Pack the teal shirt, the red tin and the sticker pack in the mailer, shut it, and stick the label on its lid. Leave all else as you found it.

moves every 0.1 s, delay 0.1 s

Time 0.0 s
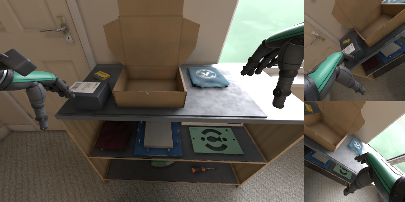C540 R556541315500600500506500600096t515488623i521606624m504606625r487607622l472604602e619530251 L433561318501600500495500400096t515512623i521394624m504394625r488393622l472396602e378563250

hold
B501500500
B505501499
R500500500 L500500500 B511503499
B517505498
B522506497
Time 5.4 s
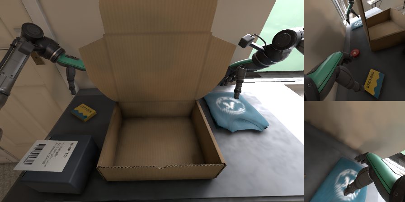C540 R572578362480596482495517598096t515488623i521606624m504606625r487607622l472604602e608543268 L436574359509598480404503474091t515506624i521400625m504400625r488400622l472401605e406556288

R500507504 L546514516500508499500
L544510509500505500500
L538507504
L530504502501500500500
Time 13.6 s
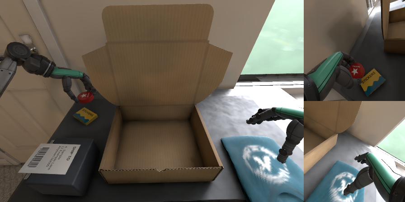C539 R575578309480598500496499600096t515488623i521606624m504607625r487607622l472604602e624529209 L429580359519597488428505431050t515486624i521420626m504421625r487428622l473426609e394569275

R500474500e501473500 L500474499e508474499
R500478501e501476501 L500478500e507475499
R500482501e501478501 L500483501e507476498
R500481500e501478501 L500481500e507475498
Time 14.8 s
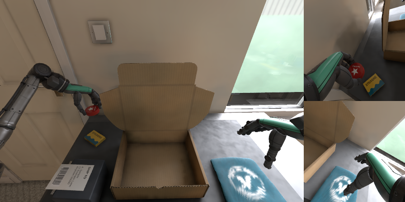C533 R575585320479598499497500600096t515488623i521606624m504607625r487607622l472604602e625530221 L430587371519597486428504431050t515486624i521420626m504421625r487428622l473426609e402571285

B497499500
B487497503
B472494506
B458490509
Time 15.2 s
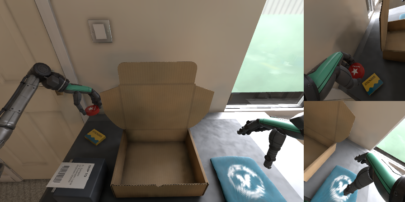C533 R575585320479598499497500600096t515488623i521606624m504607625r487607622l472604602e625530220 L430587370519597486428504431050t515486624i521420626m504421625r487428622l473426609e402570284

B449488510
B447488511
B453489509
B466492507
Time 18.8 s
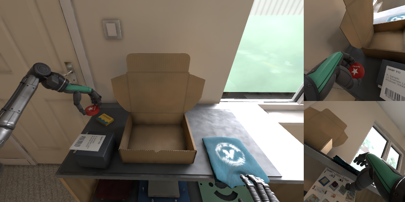C533 R574624305504542591502409542076t515501624i521592625m504592625r488593622l472594607e621561238 L430587371519597487428505431050t515486624i521420626m504421625r487428622l473426609e402571285

R501500521
hold
hold
hold
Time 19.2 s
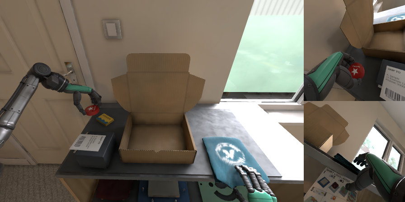C533 R574625314505542591502409542076t515501624i521592625m504592625r488593622l472594607e620562241 L430587371519597487428505431050t515486624i521420626m504421625r487428622l473426609e402570285

R500500500
Rt500503500i500496500m500497500r500497500l500497501
R500498500t500505500i500495500m500495500r500495500l500496502
R500496499t500505500i500495500m500495500r500495500
R500495499t500505500i500495500m500495500r500495500l500494501
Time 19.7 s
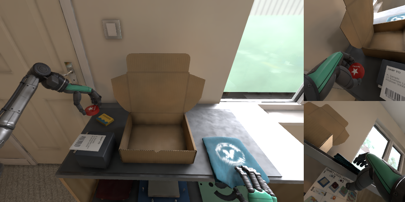C533 R574625314505542590502409542069t515505624i521588625m504589625r488589622l472591609e620562241 L430587371519597487428505431050t515486624i521420626m504421625r487428622l473426609e402571285

R500496499t500505500i500495500m500495500r500495500l500496500
R500496499t500504500i500495500m500495500r500495500l500499499
R500496499t500504500i500495500m500495500r500495500
R500496499t500504500i500495500m500495500r500495500l499503498
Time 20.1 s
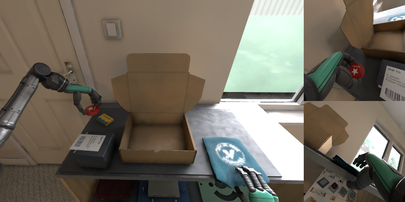C533 R574623313505542590502409542057t515510624i521582625m504583625r488583622l473583611e621561240 L430587371519597487428505431050t515486624i521420626m504421625r487428622l473426609e402570285

R500496499t500504500i500495500m500495500r500495500l499503498
R500496499t500504500i500495500m500495500r500495500l499503498
R500496499t500504500i500495500m500495500r500495500l499508498
R500496499t500504500i500495500m500495500r500495500
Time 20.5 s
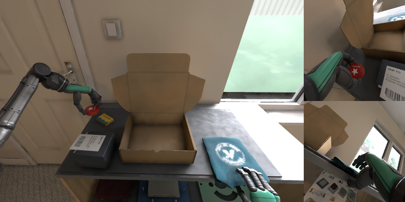C533 R574622313505542590502409542046t515515624i521576625m504576625r488577622l473583611e621560239 L430587371519597487428505431050t515486624i521420626m504421625r487428622l473426609e402570285

R500495499t500504500i500495500m500495500r500495500
R500495499t500504500i500495500m500495500r500495500
R500496499t500504500i500495500m500495500r500495500
R500496499t500504500i500495500m500495500r500495500
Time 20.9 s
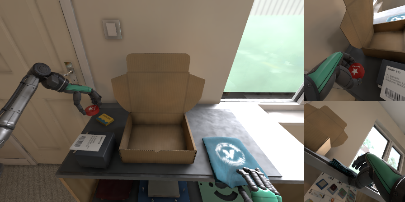C533 R574620313505542590502409542035t515520624i521569625m504570625r488570622l472590609e622559238 L430587371519597487428505431050t515486624i521420626m504421625r487428622l473426609e402570285

R500496499t500504500i500495500m500495500r500495500
R500496499t500504500i500495500m500495500r500495500
R500496499t500504500i500495500m500495500r500495500
R500496499t500504500i500495500m500495500r500495500
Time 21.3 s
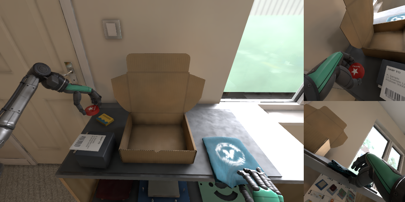C533 R574618312505542590502409542024t515524624i521563625m504563625r488564622l472590609e622558237 L430587371519597487428505431050t515486624i521420626m504421625r487428622l473426609e402570285

R500496499t500505500i500495500m500495500r500495500
R500496499t500505500i500495500m500495500r500495500
R500496499t500501500i500499500m500499500r500494500
R500496499t501518494i500491496m500496497r500495500
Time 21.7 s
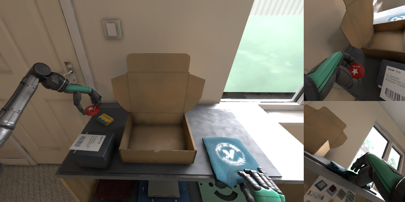C533 R574617312505542590502409542017t515527625i521558626m504559626r488558622l472590609e623557236 L430587371519597487428505431050t515486624i521420626m504421625r487428622l473426609e402570285

R500496499t503534486i499483492m500492495r500496498l500499500
R500497499t505542479i499478489m500489494r501493497l500498501
Rt504539481i498477489
Ri500475488m501488494r501494497l501498501
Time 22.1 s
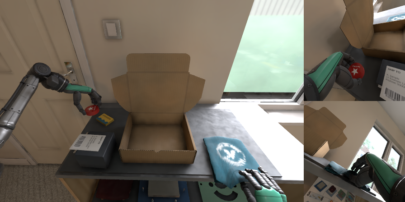C533 R574616312505542591502409542013t516531624i519559625m504558625r488556622l472589609e623556235 L430587371519597487428505431050t515486624i521420626m504421625r487428622l473426609e402570285

Ri500474488l501499500
Rt502538481m501489495r500495498
hold
hold
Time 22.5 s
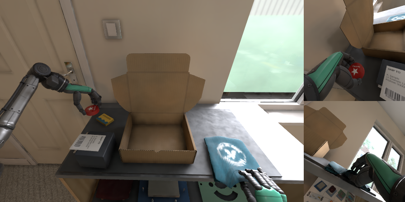C533 R574616312505542591502409542012t517531624i520559626m503558625r488555621l473584611e623556235 L430587371519597487428505431050t515486624i521420626m504421625r487428622l473426609e402570285

hold
Rt501537482l500504499
hold
hold
R502495506495501501500
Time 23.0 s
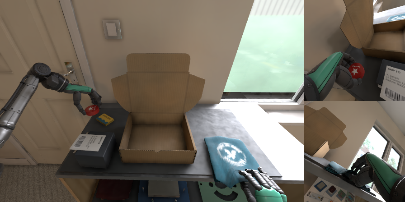C533 R574616312505542591502409542012t517531624i520559626m503558625r487555622l472587610e623556235 L430587371519597487428505431050t515486624i521420626m504421625r487428622l473426609e402571285

R504488513490502501500
R505480520485503502500
R504477523482504502500
R504474526480504502500t500537482r501494498
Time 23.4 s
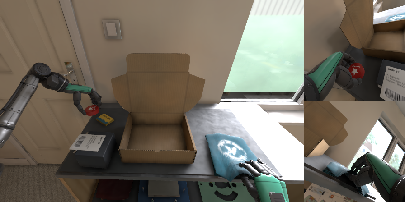C533 R576611317507556583506417555012t517531624i520559626m503557625r487555622l472588610e624551231 L430587371519597487428505431050t515486624i521420626m504421625r487428622l473426609e402571285

R504474526480504502500 Lt504466492
R505473526480504502500
R504472526480503502500
R504469525480501502500
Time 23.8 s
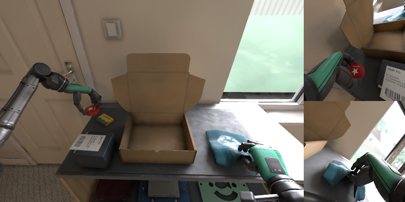C533 R578602327510576564512436576012t517531624i520559626m503557625r488555622l472588610e626543226 L430587371519597487428505431050t516486624i521420626m504421625r487428622l473426609e402570285

R502466523480499502500
R501462521480497502500
R499459519481495501500t499537482r501493497
R497457517482491501500
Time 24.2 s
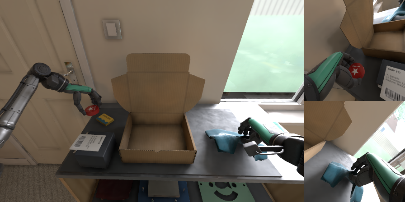C533 R579590335507590544512456589012t517531624i520559626m503557625r488555622l472588610e626541228 L430587371519597487428505431050t516486625i521420626m504421625r487428622l473426609e402571285

R494457515483488501500
R491460512486485501500 Lt502466491
R489464510489482500500
R488468509492481500500e497493521
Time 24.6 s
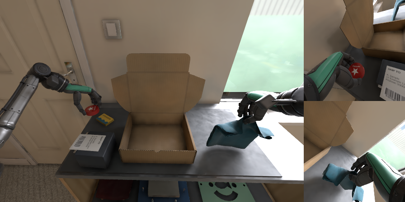C533 R576572341500598521495479598012t517531624i520559626m503557625r488555622l472588610e625539236 L430587371519597487428505431050t516486624i521420626m504421625r487428622l473426609e402570285

R486470508495480500500 Lt502464490i499523495m500513496
R486474507497480500500
R486477506498480500500t498537482
R486479506499480500500
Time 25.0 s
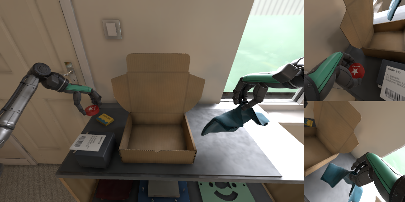C533 R571561344496599514472485595012t517531624i520559626m503557625r488555622l472588610e623537245 L430587371519597487428505431050t516486624i521420625m503421625r487428622l473426609e402570285

R486480506500479500500
R485482505500479500500
R484482505500480500500
R482483505500480501500 Lt501463490i500524495
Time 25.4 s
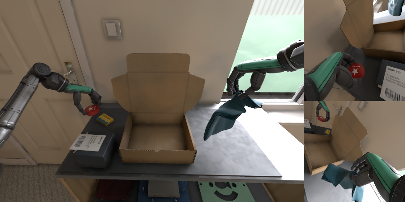C533 R564553346492599511443486581012t516531624i520559626m503558625r488555622l472588610e621536252 L430587371519597487428505431050t516486624i520420625m503421625r487428622l473426609e402570285

R481484505501480501500
R479486505501480501500e488496523
R476487505501480501500e486494524
R472489504501480502500t497537482i499474487
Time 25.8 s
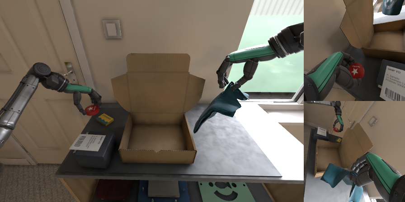C533 R557547348488599510425485565012t516531624i520559626m503558625r488555622l472588610e616535262 L430587371519597487428505431050t515485624i521420625m503421625r487428622l473426609e402570285

R469491504501480503500
R465495504501480503500
R460497504501480503500 Lt503464490i499523495m501513497
R457498504501480504500
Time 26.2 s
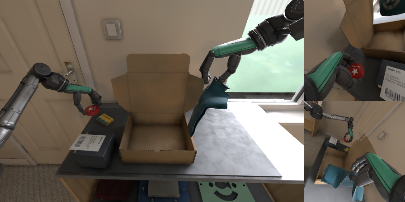C533 R542544350482598506409481538013t515531624i522558625m503558625r488556622l472588610e609534272 L430587371519597487428505431050t515485624i521420625m504421625r487428622l473426609e402571285

R455499504501481504500
R452501504502482505500e469500528
R448502504502484506500e468501525
R445504504502488508500e469505522
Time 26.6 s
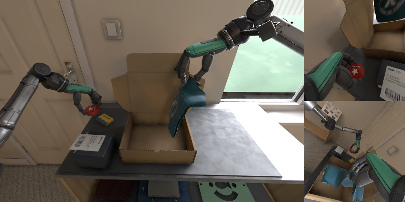C533 R523544352475597503404475512013t515530624i522558625m503558625r488556622l472588610e597535284 L430587371519597487428504431050t515485624i521420625m504421625r487428622l473426609e402570285

R445507504501494509500i498475488r501491496e473508518
R454507503500498508500
R467505502500500507500
R483502501
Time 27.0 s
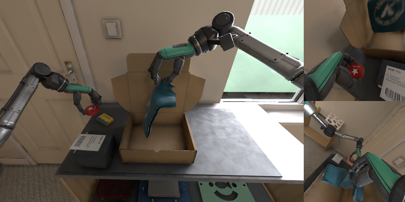C533 R504546353466594501406466504013t515531624i520558625m503558625r488556622l472588610e586537291 L430587371519597487428504431050t515485624i521420625m504421625r487428622l473426609e402570285

R494500500
hold
hold
hold
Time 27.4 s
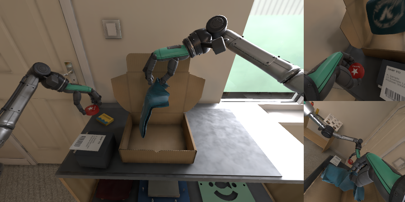C533 R500546354463593501407463504013t515531624i520559625m503558625r487556622l472588610e584539292 L430587371519597487428505431050t515485624i521420625m504421625r487428622l473426609e402570285

R496512504501500502500
R491524508501500504500
R483533510500500504500
R477533510500500503500
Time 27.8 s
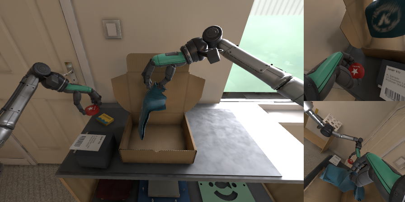C533 R498551356460592502408460504013t515531624i520559625m503558625r487556622l472588610e583542292 L430587371519597487428505431050t515485624i521420625m504421625r487428622l473426609e402570285

R474534507
R475533504e485512504
R483532502e489511503
R493533501e496513499
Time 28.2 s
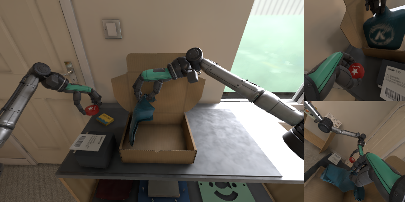C533 R487566359458591501409458504013t515531624i520559625m503558625r487556622l472588610e577548294 L430587371519597487428505431050t515485624i521420625m504421625r487428622l473426609e402571285

R508533500500500501500
R521532500
R532529499
R538528498
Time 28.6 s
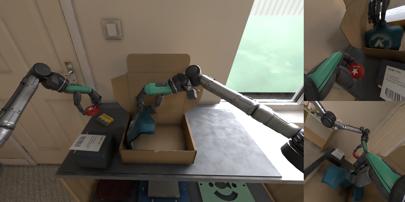C533 R492580359458591501410458504013t514531624i520558625m503558625r487556622l472588610e578555293 L430587371519597487428505431050t515485624i521420625m504421625r487428622l473426609e402571285

R540527498
R540528498e520510487
R536530497e516509488
R532530498e512510489
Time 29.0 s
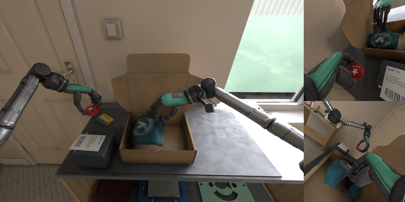C533 R507591358458591502410458504013t514531624i520558625m503558625r487556622l472588610e586560287 L430587371519597487428505431050t515485624i521420625m504421625r487428622l473426609e402570285

R525529498t499537482m502489495r501491495e507511491
R521528499e504510494
R515525499e501509496
R512522500e500507497
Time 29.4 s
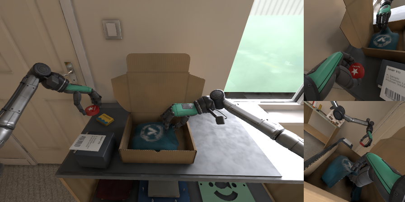C533 R517602358458591502409458503013t515530624i520558625m505558625r487556622l472588610e590565284 L430587371519597487428505431050t515485624i521420625m504421625r487428622l473426609e402571285

R507514499m500490495r501492496
hold
hold
hold
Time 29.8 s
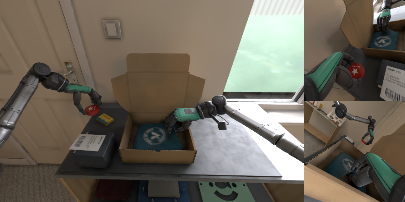C533 R520608358458591501409458504013t514530624i520558625m504558625r487556621l472588610e590567282 L430587371519597487428505431050t515485624i521420625m504421625r487428622l473426609e402570285

hold
hold
R500499500
hold
hold
R499499500
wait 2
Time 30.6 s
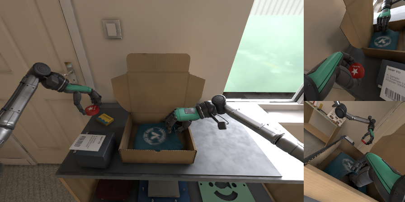C533 R520608358458591501409458504013t514530624i520558625m504558625r487556621l472588610e590567283 L430587371519597487428505431050t515485624i521420625m504421625r487428622l473426609e402570285

R502497499t499529488i500481492m500492497r501494497
R503495499t499510497i500493498m500497499r500498499
R503493500t500499500i500501500m500501500r500501500 Lt504464490
R503492500t500499500i500501500r500501500l500501500
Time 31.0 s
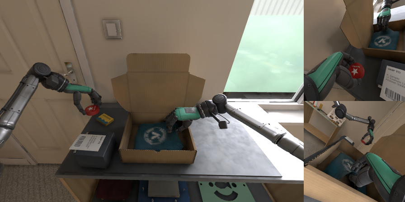C533 R520606358458591502409458504014t515529624i519559626m504558625r487556621l472588610e590566282 L430587371519597487428505431050t515485624i521420625m504421625r487428622l473426609e402570285

R506487499t500499500i500502500m500502500r500502500l500502499
R510481498t500499500i500502500m500502500r500503500l500503499 L502499499
R515473496t500496500i500507500m500507500r500505500l501504499 L512499495500499500500
R520468495t500491500i501512500m500513500r500510500l500509497 L525500491500497500500
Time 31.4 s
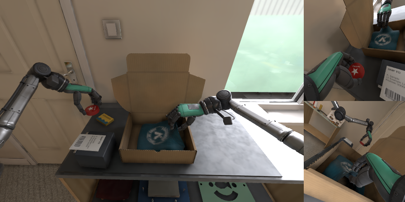C533 R523601357458591502409458504019t515527624i519562626m504561625r487559621l472589609e592565282 L430587370519597487428505431050t515485624i521420625m504421625r487428622l473426609e402571285

R526462493i501511500m500512500r500514500l501507497 L540501486500496500500
R531459490500502500500t500496500r500511500e523482487 L549501483500495500500
R535460484500507500500l500503499e533481475 L554501482500495500500
R536466479499512500500i501501500 L555500484500496500500
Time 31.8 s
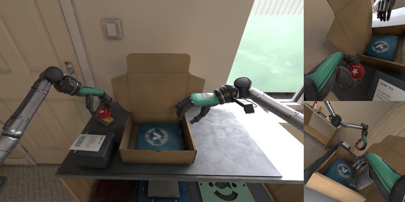C533 R532587355458591502409458504039t515519624i520573626m504573625r487573622l473595607e600559278 L444587366519597488432504427050t515485624i521420625m504421625r487428622l473426609e403576282

R533474476499517501500l500502499 L556500486500496500500
R529481475500519501500l500499500 L555499489500496500500
R527485474500520500500l500498501 L555499491500497500500
R525486475499519500500l500497501 L555502493500498500500
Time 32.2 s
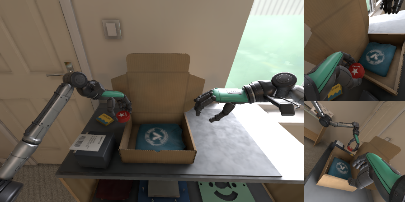C533 R547575345460591513413458526040t515519624i521574626m504574625r487575622l472596606e615553261 L469587360520597489437504422050t515485624i521420625m504421625r487428622l473426609e408581282

R525486475499519501500l500496502 L549514494501498500500
R524487476500519501500l500496502 L540529495501498500500
R520489480500516500500l500496501 L523542496
R514491485500511500500l501496501 L510548498
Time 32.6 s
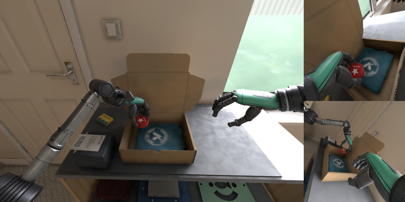C533 R557570335464591523424457549040t515519624i521574626m504574625r487575622l472592608e624545241 L487595358520597490439504421050t515485624i521420625m504421625r487428622l473426609e417585284

R507495492499506500500l500497501 L501543499
Rl500497500 L499533500
Rl500496500 L499523500
Rl500499500 L499518500
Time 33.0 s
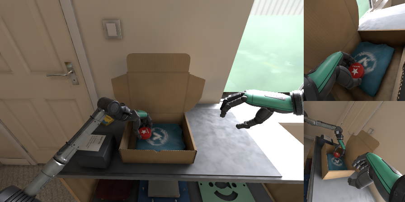C533 R560568332466591525428458555040t515519624i521574626m504574625r487575622l472586609e626540232 L488610357520597490439504421050t515485624i521420625m504421625r487428622l473426609e418591279

Rl500496500 L500510500
Rl500495500
Rl500494500
Rl500496500
